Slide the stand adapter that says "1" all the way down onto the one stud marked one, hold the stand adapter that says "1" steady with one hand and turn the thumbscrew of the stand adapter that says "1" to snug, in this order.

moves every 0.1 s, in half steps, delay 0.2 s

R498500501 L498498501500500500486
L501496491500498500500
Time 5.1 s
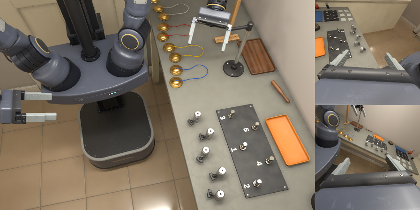C560 R420665340587543522542457420110e350611397 L538681407475553419404494526110e487608447

L500490474500492500473
L502492452501486497500
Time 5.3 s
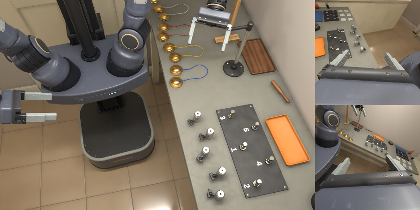C560 R420666340587543522542457420110e350611397 L538681407475553419404494526110e487608447

R499498503 L501500435501484497460
L502514421501480497500
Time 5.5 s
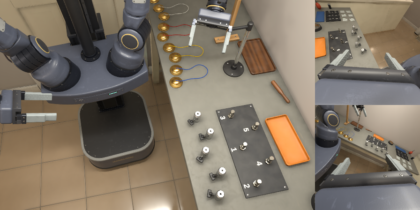C560 R420666340587543522542457420110e350611397 L538680403478554418403494522102e485607448

L505530416501476497476
L504546414501474497500
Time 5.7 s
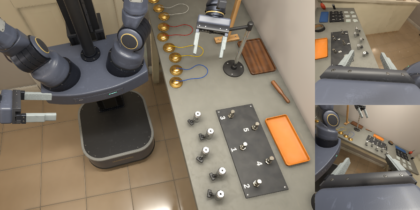C560 R420665340587543522542457420110e350611397 L539681395484554418401495516073e482607449

L504556419501472497500
L505564422501472497500
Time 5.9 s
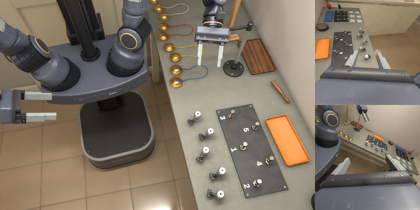C560 R420665340587543522542457420110e350611397 L539685385492555417400496507056e482607450

L505568429500472496500
L507570437503474497500
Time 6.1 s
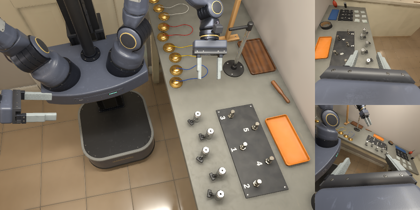C560 R420665340587543522542457420110e350611397 L540691376501555417400497497056e484608450

L507568448503476497500
L507566454501478497500
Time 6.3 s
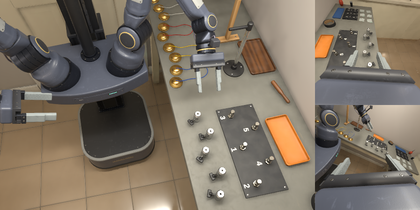C560 R420665340587543522542457420110e350611397 L540699368510555417401498487056e489608449

L507564458502480499500
L508564460504480498500
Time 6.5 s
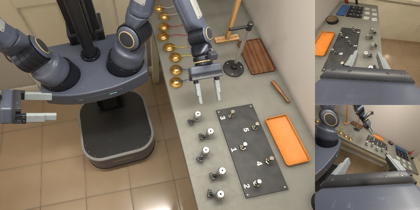C560 R420665340587543522542457420110e350611397 L541706363517556419402499479056e497610445

L507564465504486498500
L507560469502494499500
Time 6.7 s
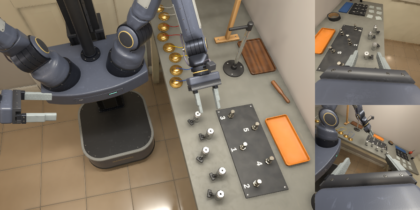C560 R420665340587543522542457420110e350611397 L542713358523557421404499472056e504612440

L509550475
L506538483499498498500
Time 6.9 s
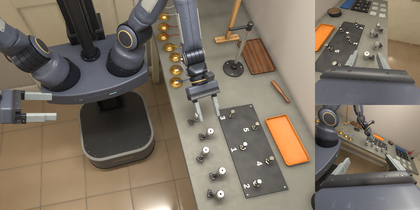C560 R420666340587543522542457420110e350611397 L542720354526558423405500468056e511615433

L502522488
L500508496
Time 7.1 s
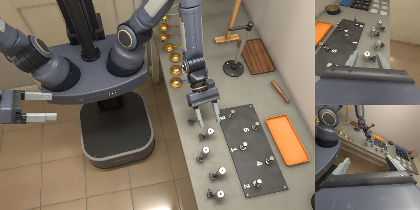C560 R420666340587543522542457420110e350611397 L543725351527558423406500467056e517619427

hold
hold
